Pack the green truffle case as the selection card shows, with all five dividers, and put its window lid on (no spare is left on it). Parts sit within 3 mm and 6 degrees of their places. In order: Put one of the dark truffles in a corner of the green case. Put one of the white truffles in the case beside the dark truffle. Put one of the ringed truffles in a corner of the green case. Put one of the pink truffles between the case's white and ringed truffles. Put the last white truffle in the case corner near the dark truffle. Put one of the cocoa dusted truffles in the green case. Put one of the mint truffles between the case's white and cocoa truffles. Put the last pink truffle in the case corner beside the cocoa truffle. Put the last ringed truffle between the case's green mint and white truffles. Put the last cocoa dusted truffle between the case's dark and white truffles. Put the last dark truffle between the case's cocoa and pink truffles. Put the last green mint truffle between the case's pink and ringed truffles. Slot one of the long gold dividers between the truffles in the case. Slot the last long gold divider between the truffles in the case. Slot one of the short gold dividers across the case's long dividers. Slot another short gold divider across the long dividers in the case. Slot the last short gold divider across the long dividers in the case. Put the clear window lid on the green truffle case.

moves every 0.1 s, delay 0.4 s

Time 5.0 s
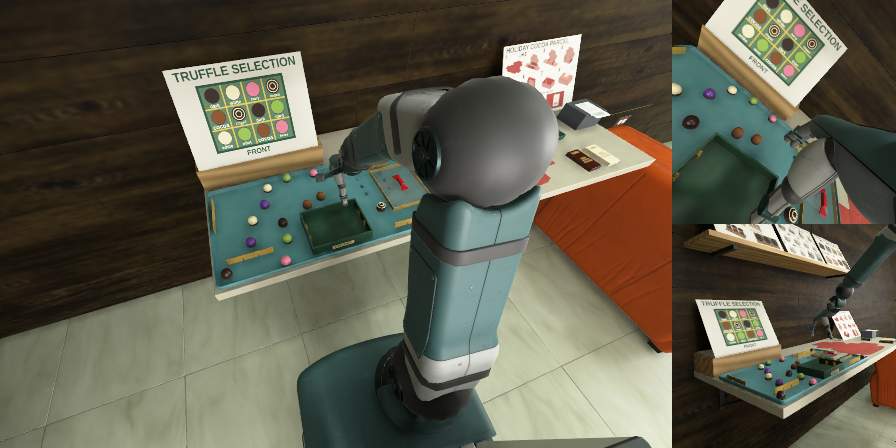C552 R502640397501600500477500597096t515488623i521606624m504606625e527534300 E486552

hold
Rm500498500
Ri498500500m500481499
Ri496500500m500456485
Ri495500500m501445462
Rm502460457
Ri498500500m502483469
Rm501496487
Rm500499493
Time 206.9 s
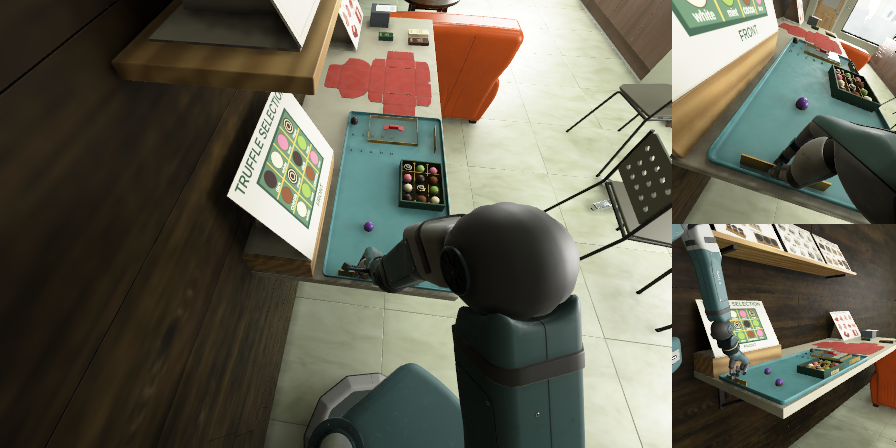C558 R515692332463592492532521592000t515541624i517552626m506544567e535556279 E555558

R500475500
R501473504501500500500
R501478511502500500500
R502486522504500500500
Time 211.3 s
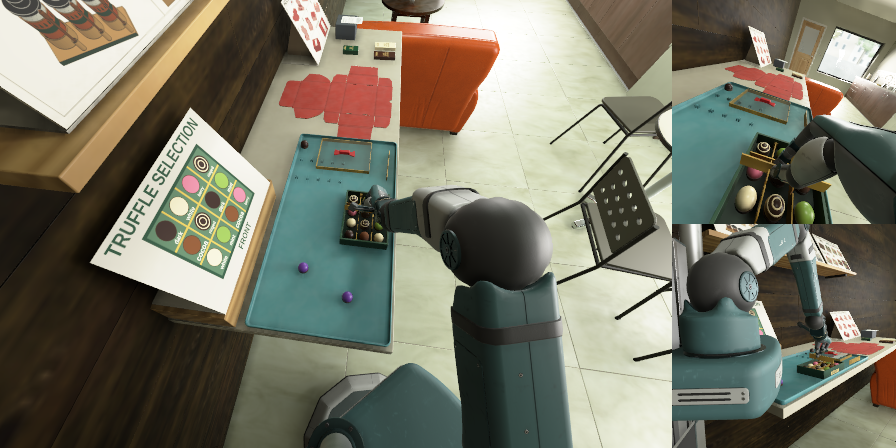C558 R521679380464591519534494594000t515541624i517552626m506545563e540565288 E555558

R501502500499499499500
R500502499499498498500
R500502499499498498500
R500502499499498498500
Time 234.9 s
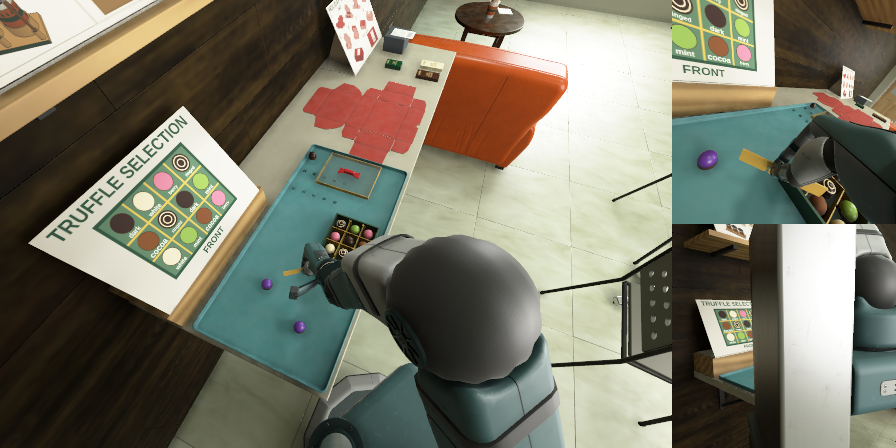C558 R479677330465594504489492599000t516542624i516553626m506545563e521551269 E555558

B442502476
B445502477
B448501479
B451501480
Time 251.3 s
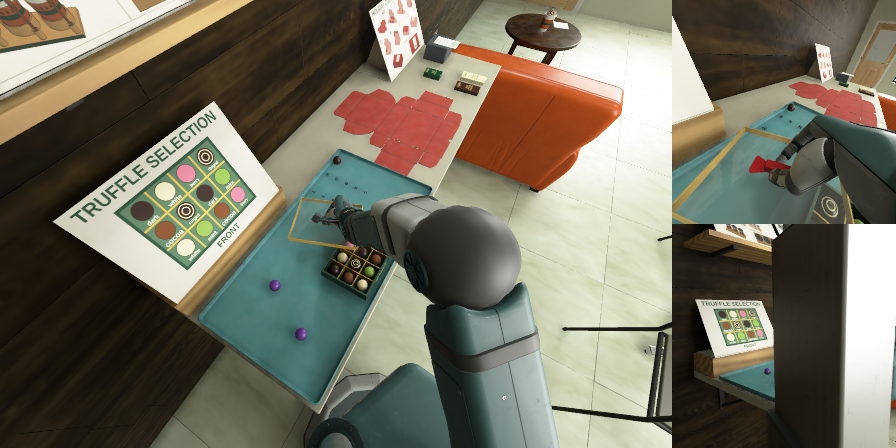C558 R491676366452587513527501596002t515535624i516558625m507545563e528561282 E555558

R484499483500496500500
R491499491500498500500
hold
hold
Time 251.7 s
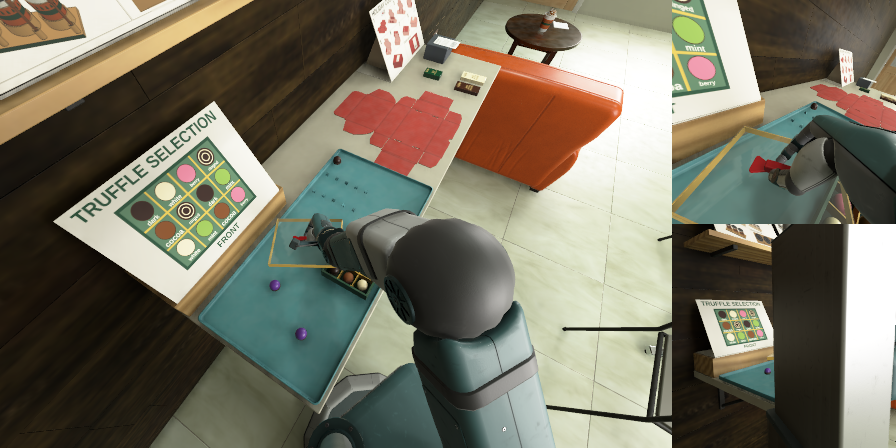C558 R477675350453588506514501599002t515535624i516558625m507545563e522556276 E555558

hold
B501500499
B507500491
B518500475
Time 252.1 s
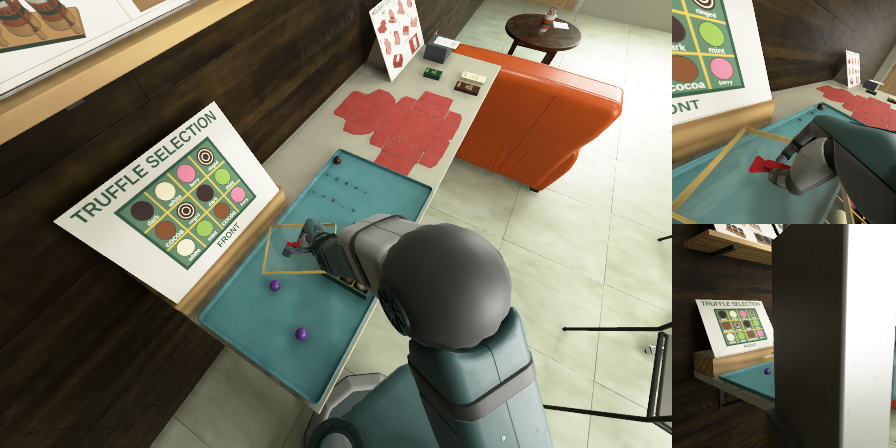C558 R474675347453588504511501599002t515535624i516558625m507545563e520555274 E555558

R503500501 B531499458
B541498445
R502500501 B547497437
R501499500 B549497435
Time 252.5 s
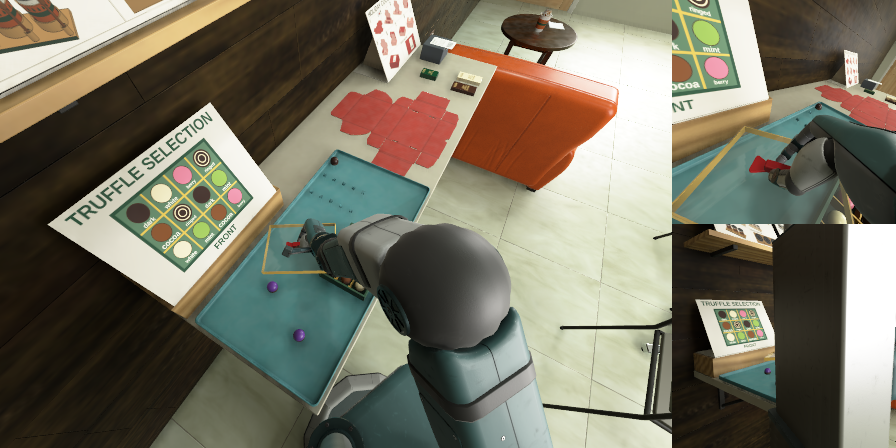C558 R475675347453588504511501599002t515535624i516558625m507545563e520555274 E555558

B547497439
R500499499 B542498446
B533499458
B521499473
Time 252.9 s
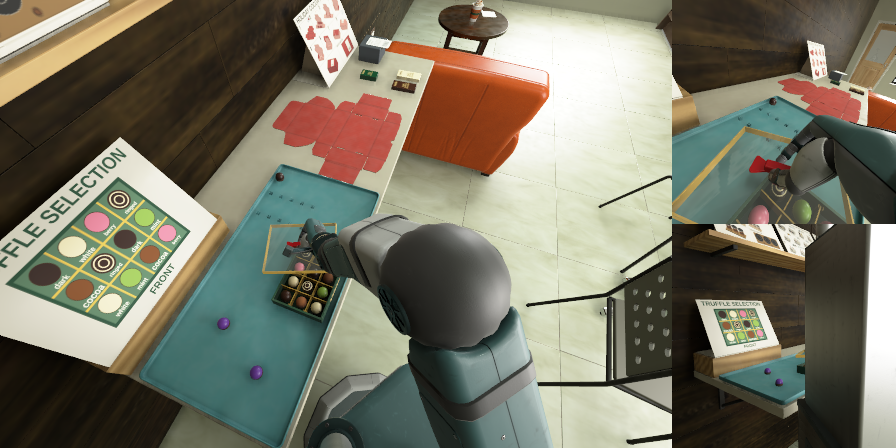C558 R475675347453588504511501599002t515535624i516558625m507545563e516555272 E555558

R498499498 B509500490
B505500504
B509500513
R501500501 B516500520
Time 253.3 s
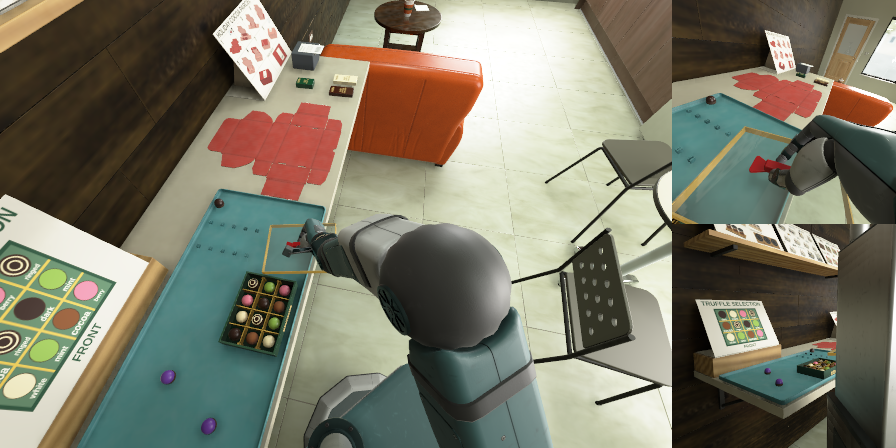C558 R474675347453588504511501599002t515535624i516558625m507545563e518555272 E555558

B523500528
B530501536
R499500499 B536501544
R500500500500500500500 B542502549
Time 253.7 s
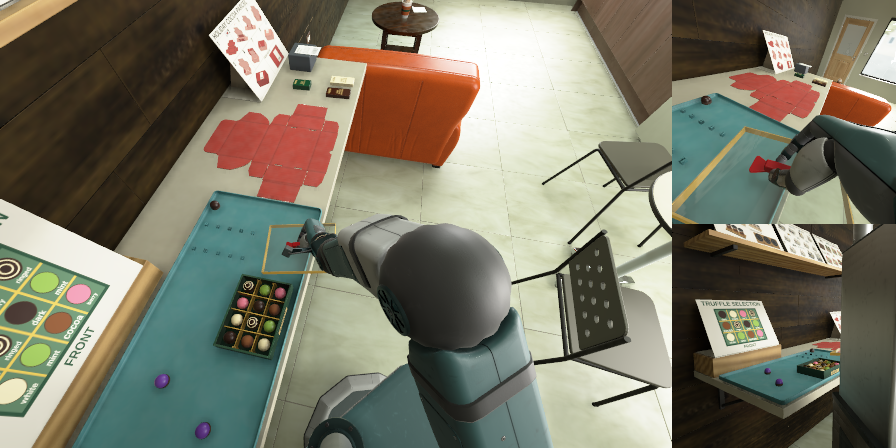C558 R475675347453588504511501599002t515535624i516558625m507545563e520555274 E555558

B547502556
B552503561
B556503566
R500500499 B560504570
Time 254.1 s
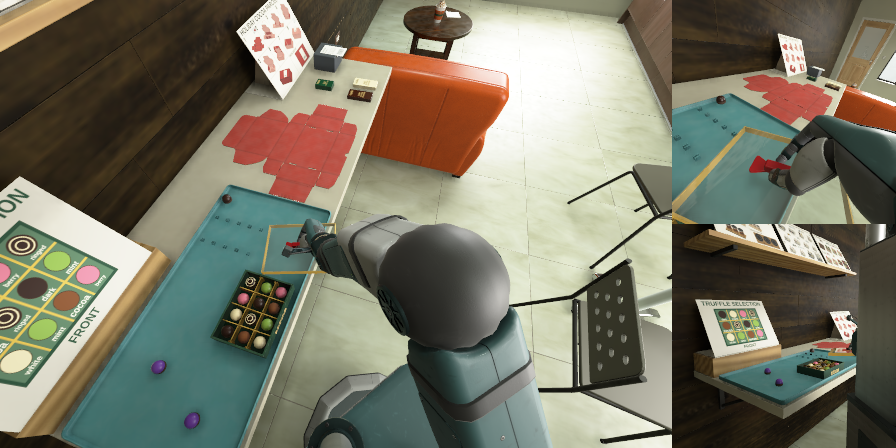C558 R474675347453588504511501599002t515535624i516558625m507545563e519556273 E555558

B563504575
R499499500 B566505577
B568505580
B569505580
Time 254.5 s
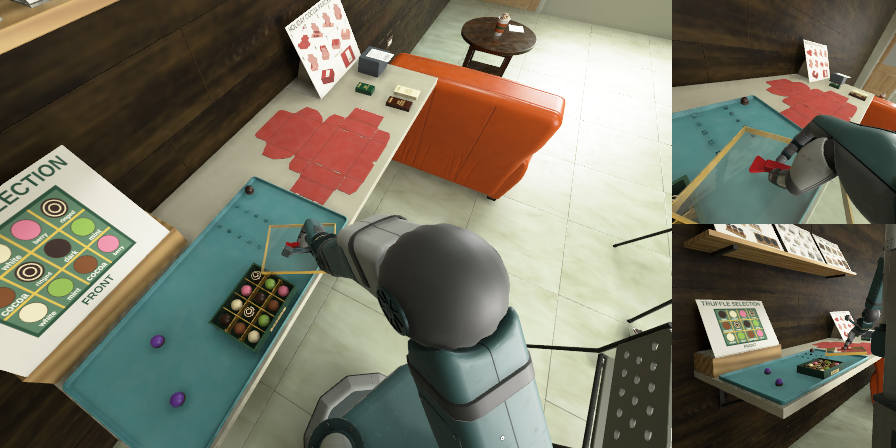C558 R474675347453588504511501599002t515535624i516558625m507545563e519556273 E555558

B569505580
B570506582
B569506581
B568505578
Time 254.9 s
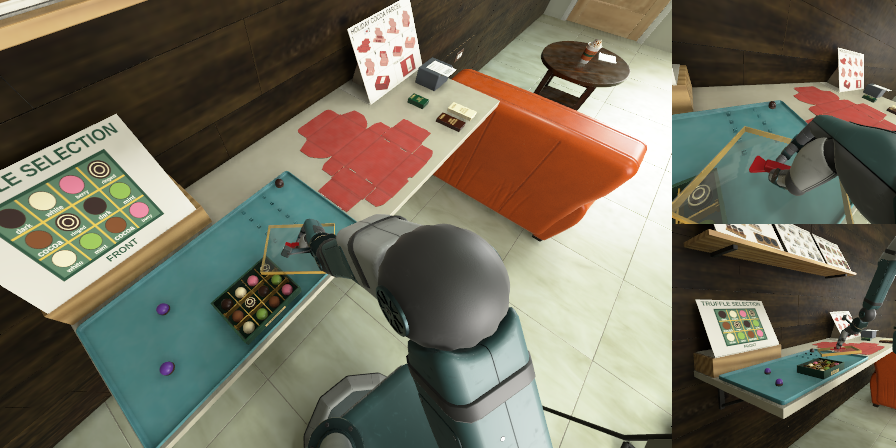C558 R474675347452588504511501599002t515535624i516558625m507545563e518555272 E555558

B566505575
R500500500 B563505573
B560504569
B556504563
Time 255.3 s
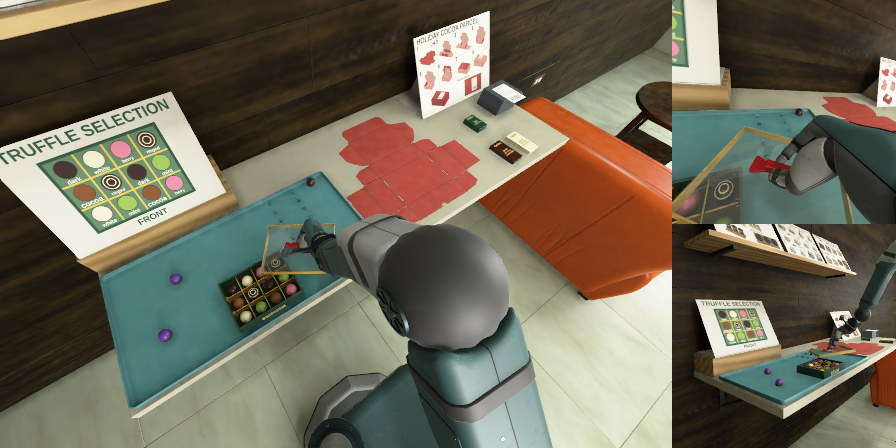C558 R474675347453588504510501599002t515535624i516558625m507545563e518555272 E555558

B552504560
B546503554
R500500500 B541503546
B536502540
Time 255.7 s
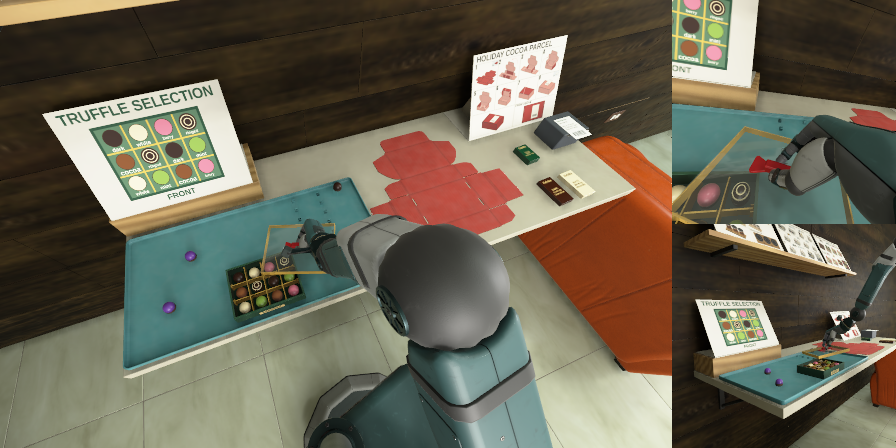C558 R474675347453588504511501599002t515535624i516558625m507545563e519555272 E555558

B530502533
B523501526
B516501518
R500499499 B510501511
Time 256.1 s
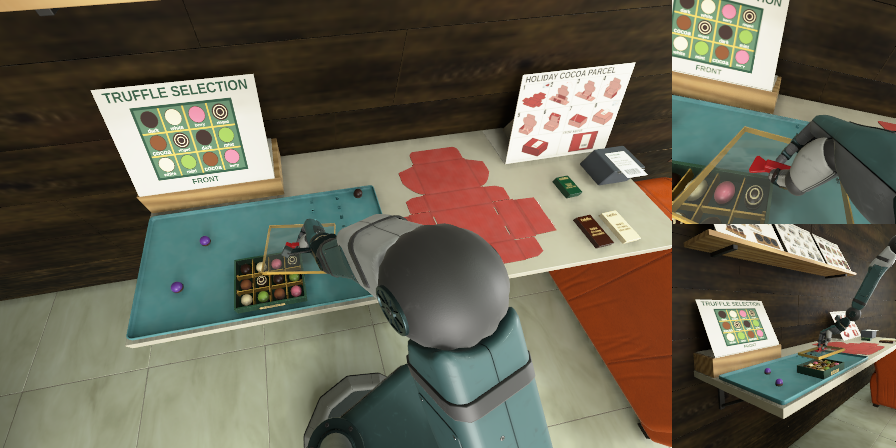C558 R474675347453588504511501599002t515535624i516558625m507545563e519556273 E555558

R501499500
hold
hold
hold
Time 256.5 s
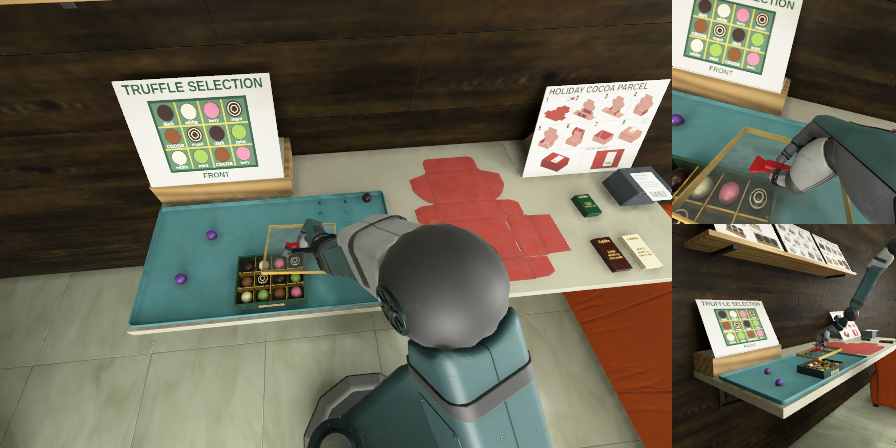C558 R474675347453588504511501599002t515535624i516558625m507545563e520556273 E555558

hold
hold
hold
hold
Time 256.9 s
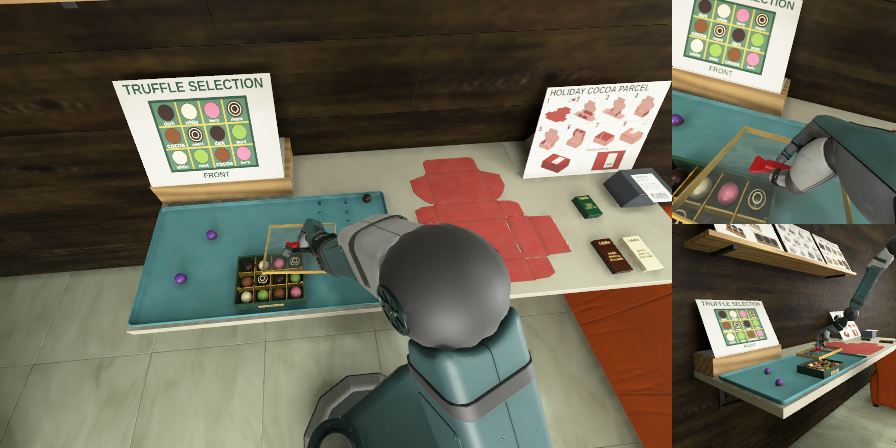C558 R474675347453588504511501599002t515535624i516558625m507545563e520555274 E555558

hold
R496499498500499500500t503514495 B500500500
R491499495500498500500
R482499490499497501500
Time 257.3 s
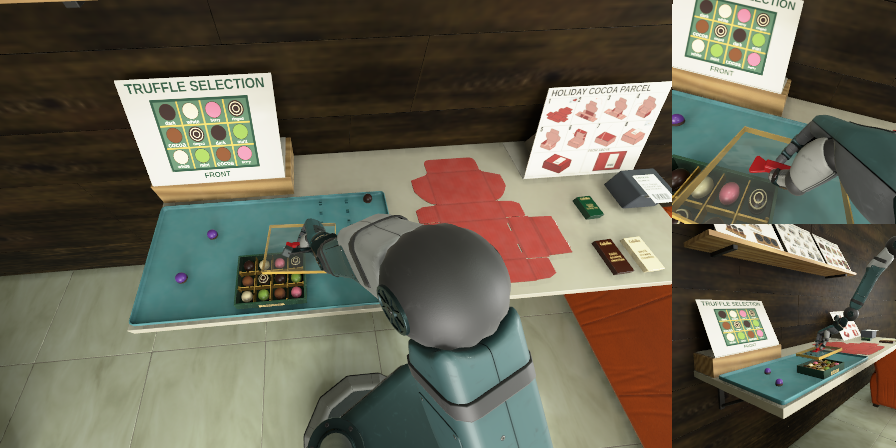C558 R474675347453588504511501599002t515535624i516558625m507545563e520555274 E555558

R474499485499496501500
R471499484499495501500
R472499484499495501500
R478499488499496501500
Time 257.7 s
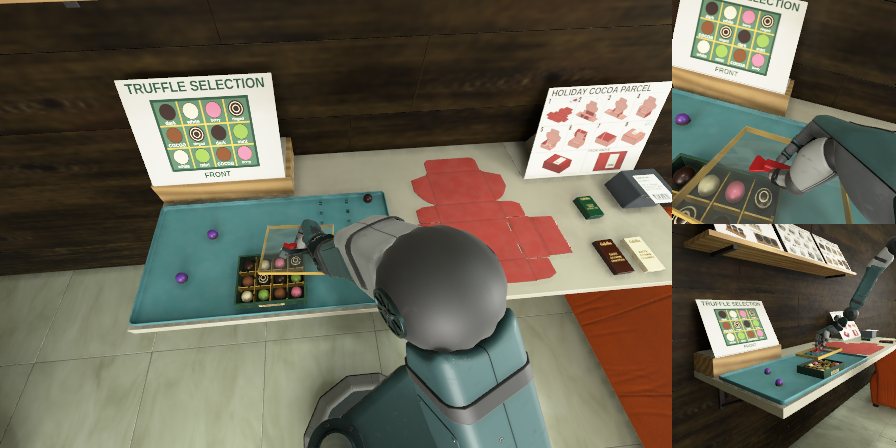C558 R471675345453588503509501600002t516535624i516558625m507545563e519555273 E555558

R486499492
hold
R498500498
hold
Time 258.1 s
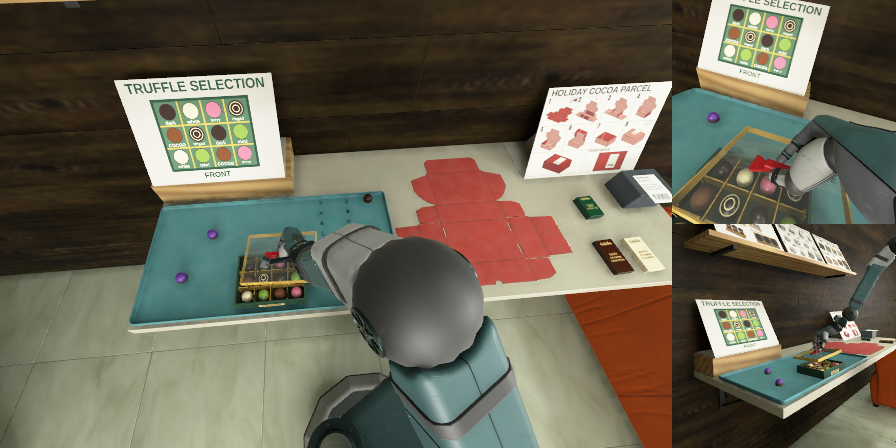C558 R460675339451587498502503600002t516535624i516558625m507545563e514556271 E555558

hold
R496501493501498500500
R492504486501497501500
R490505484501497501500
R492506486502497501500
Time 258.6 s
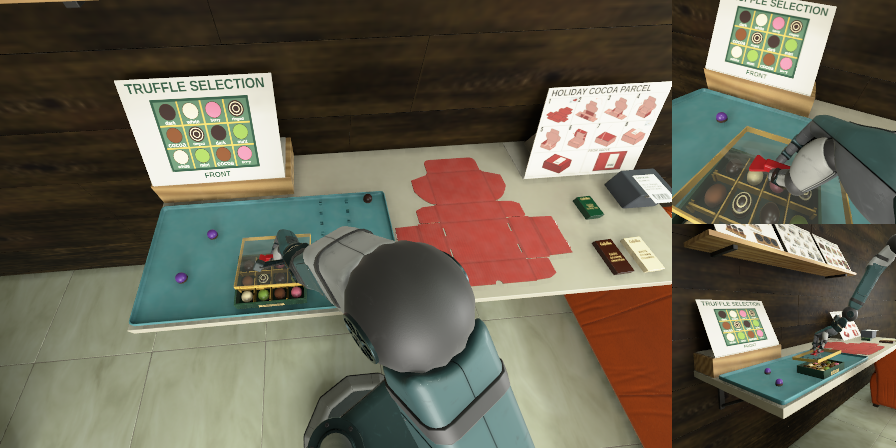C558 R457675337451587497501504600002t516535624i516558625m507545563e513556270 E555558

R496510489501498501500
R498512493t501514495
R500508497
R502503500
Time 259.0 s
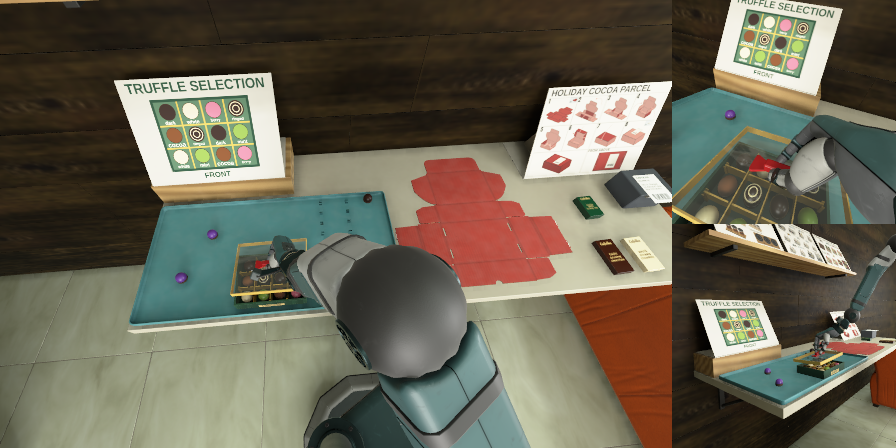C558 R454676333450587497497502600002t516535624i516558625m507545563e511556269 E555558

R502503500
R501506498
R501505496
R501503495501500501500
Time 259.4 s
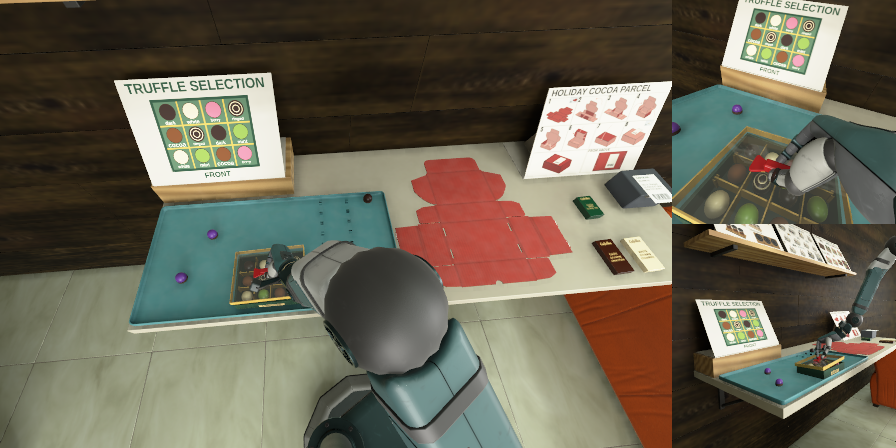C558 R453681330450586497495501600002t516535624i516558625m507545563e509559270 E555558

R502504495503500502500
R502503497504500504500
R501500499503500503500
R500499499
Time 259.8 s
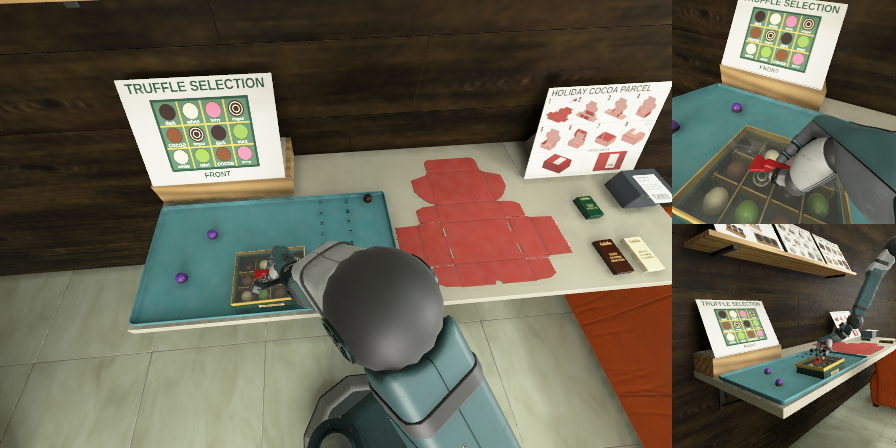C558 R453682329449586497495501600002t516535624i516558625m507545563e508559271 E555558

hold
hold
R501503500
R501505499
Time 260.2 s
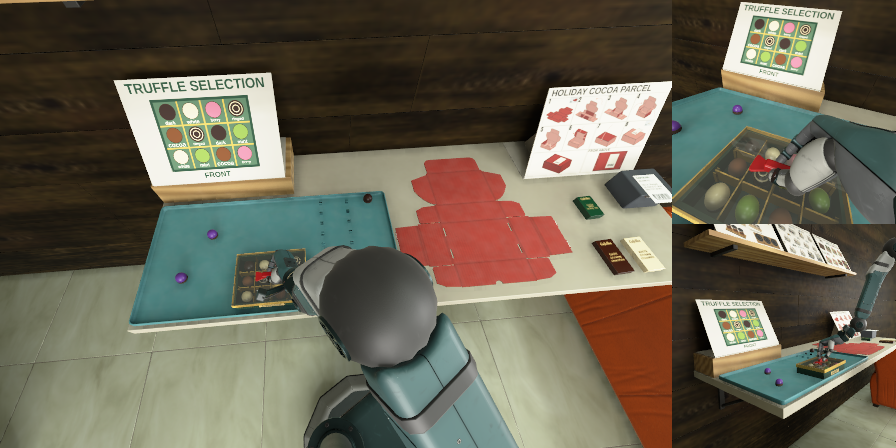C558 R454683328446584501496496600002t516535624i516558625m507545563e508561271 E555558

R500505499t501513496i503485494
R500505500
R500503500
R500502499t500510497i501489496
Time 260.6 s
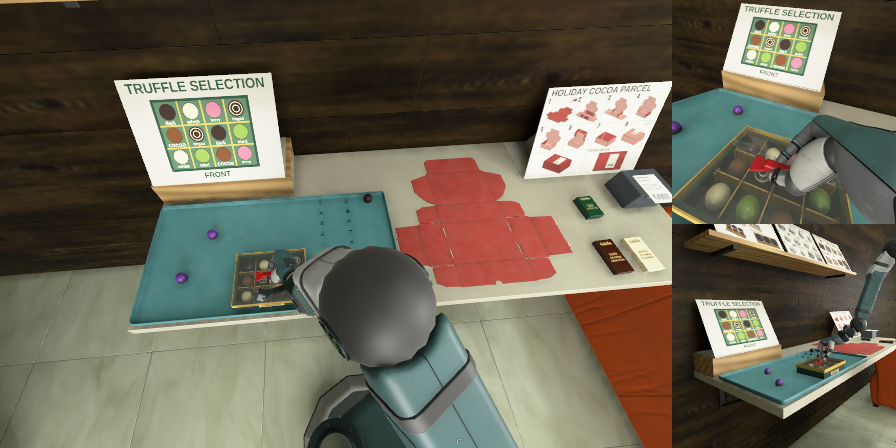C558 R454684328446584501496496600002t516535624i516558625m507545563e507561272 E555558

R500501499t499503499i500496499
R500499500t500499500i500501500
Rt500496500i500503500
R501500500t500495500i500504500
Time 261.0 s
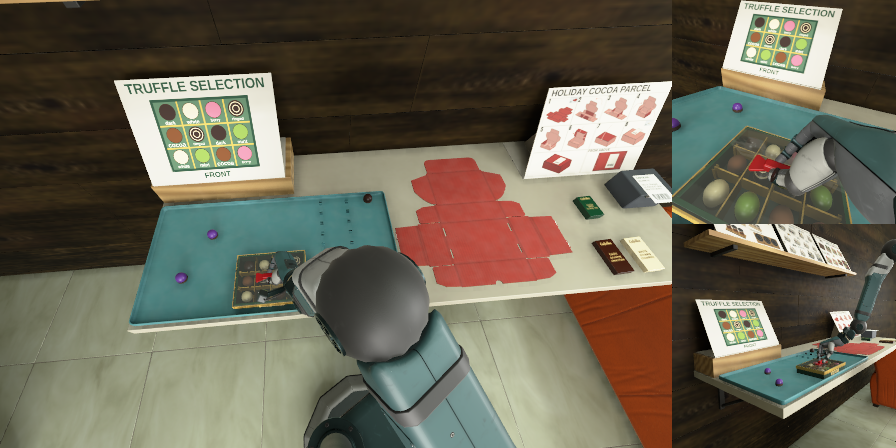C558 R454686328446584501496496600002t517535624i516558625m507545563e507563273 E555558

Rt499492500i499508499m500499505
Rt498492501i499506500m500499504
Rt498492501m499499508
hold
R500499500t498495500m500501504
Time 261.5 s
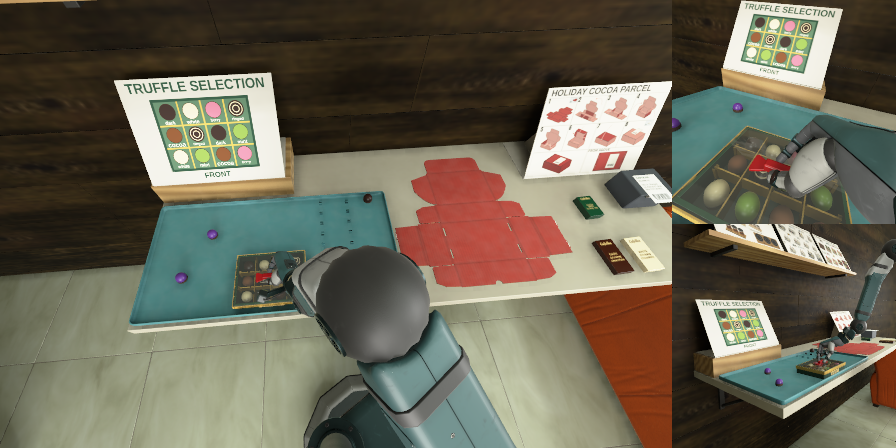C558 R454685328446584501496496600007t517532624i516562625m507545563e507563272 E555558

R500494500m500500502
R501487500t498491500i500506500m500500502
R506478500500501500500t500493500i500509500m500500502
R512471502500502500500t501496500m500500502
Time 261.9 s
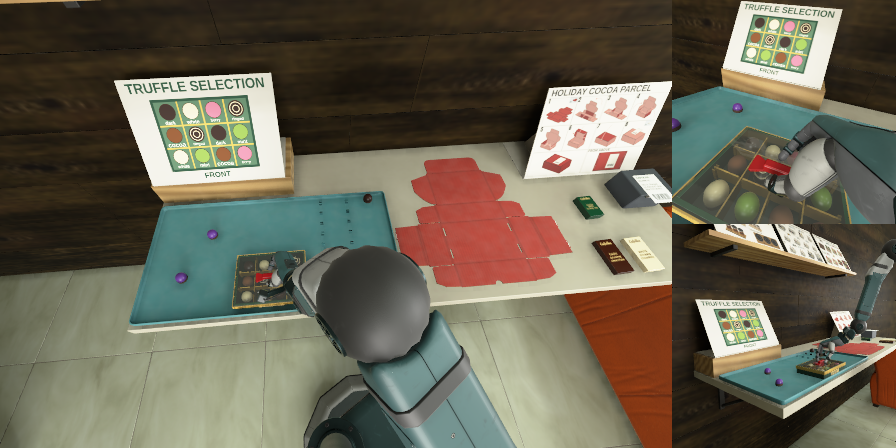C558 R454685328446584501496496600016t516525624i515568625m506543570e507562272 E555558

R525474504500504500500
R538481507500507500500
R546484509500509500500
R549484509500510500500
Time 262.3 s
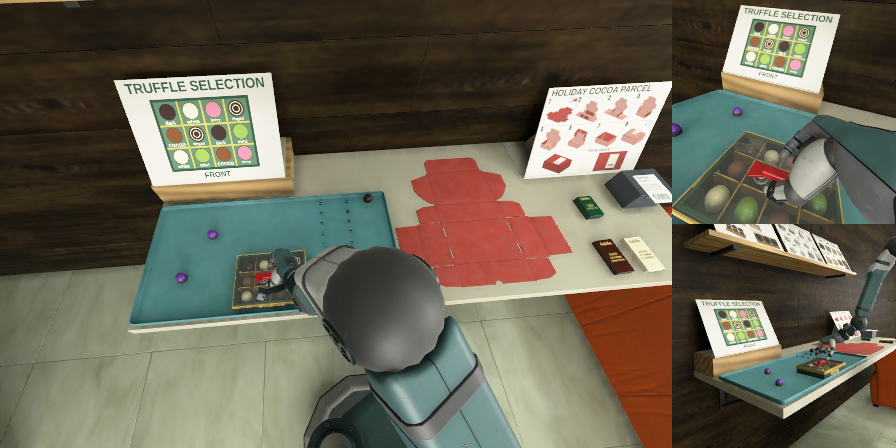C558 R455680328446584501496496600026t514517624i515573626m506543573e509558270 E555558

R550484509500510500500
R550484509500510500500
R548485509500510499500
R544487509500509499500
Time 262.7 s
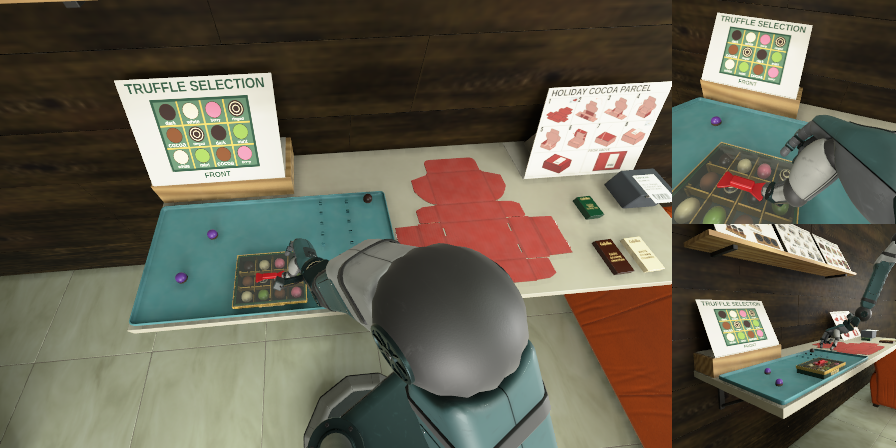C558 R470670331446584507506496600029t515516624i515577626m506543574e519549266 E555558

R532491506500507500500
R520494504500505500500
R511498503
hold
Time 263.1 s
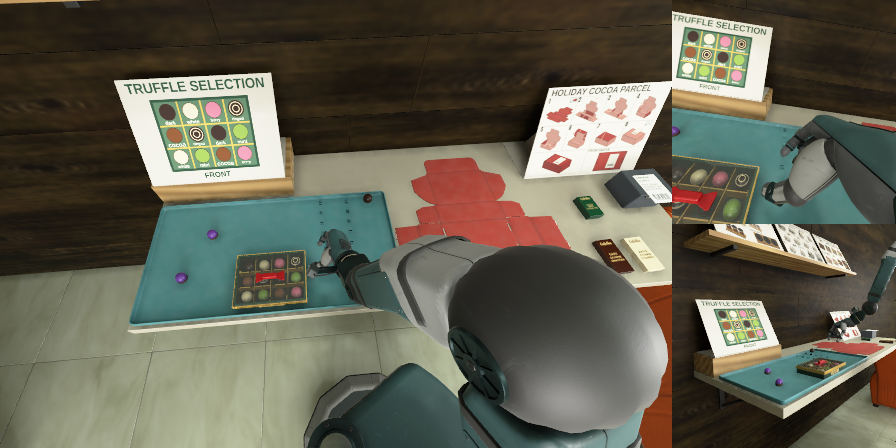C558 R491663335448584515521496598029t515516624i515577626m506543574e530543262 E555558

hold
hold
hold
hold
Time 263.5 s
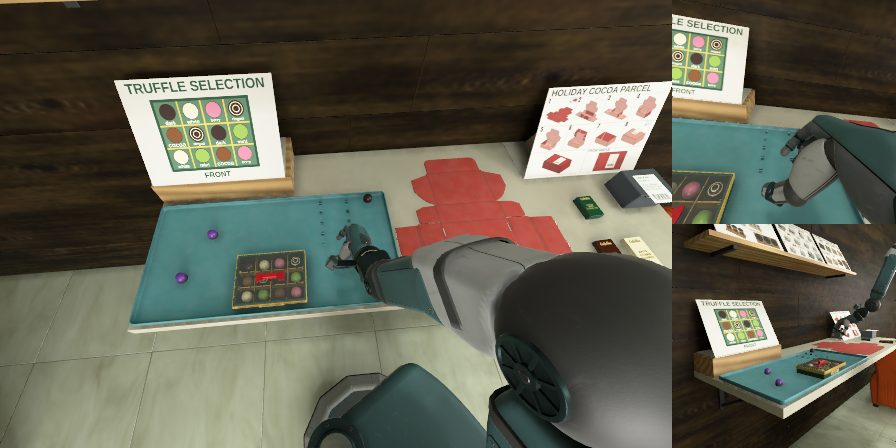C558 R500660336449584519529496596029t515516624i515577626m506543574e534541260 E555558

hold
hold
hold
hold
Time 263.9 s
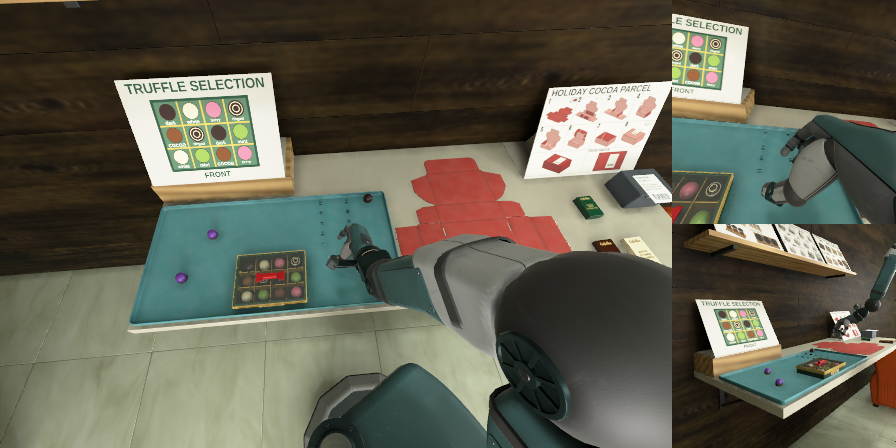C558 R501660337449584519529496596029t515516624i515577626m506543574e534541260 E555558

hold
hold
hold
hold
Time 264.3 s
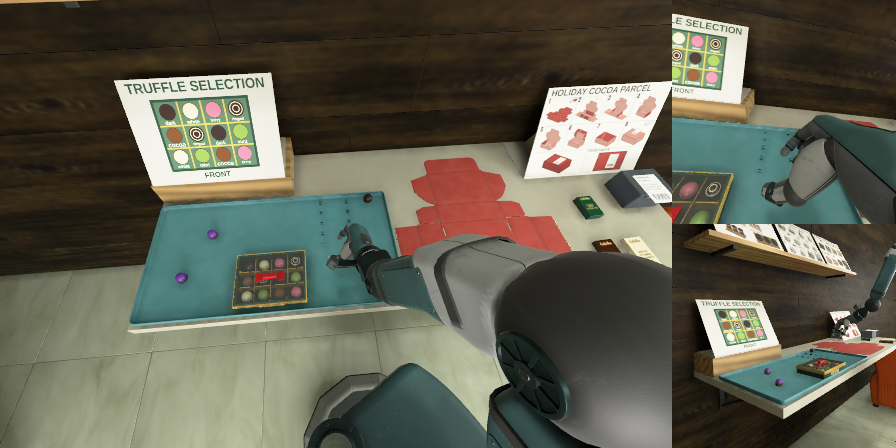C558 R501660337449584519529496596029t515516624i515577626m506543574e534541260 E555558

done
